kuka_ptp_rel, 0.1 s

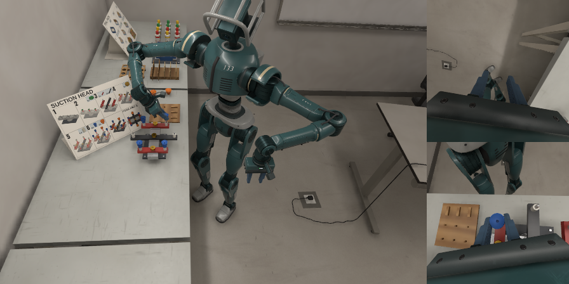R joints 68 59 -86 115 -72 85 81, 288 -188 991, -50 28 -82, 48 88 1, 27. L joints 97 94 -103 123 -94 85 -104, 322 413 1042, 1 0 -100, 73 -68 1, 40. Torso joints 505. Base. Camera 990 694 1970, -55 -43 -72, -67 74 7

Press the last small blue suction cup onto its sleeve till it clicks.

R: PTP_REL {A1 -0.23, A2 -0.08, A3 -0.12, A4 -0.15, A5 -0.23, A6 -0.21, A7 -0.15}
R: GRIP(13.2)
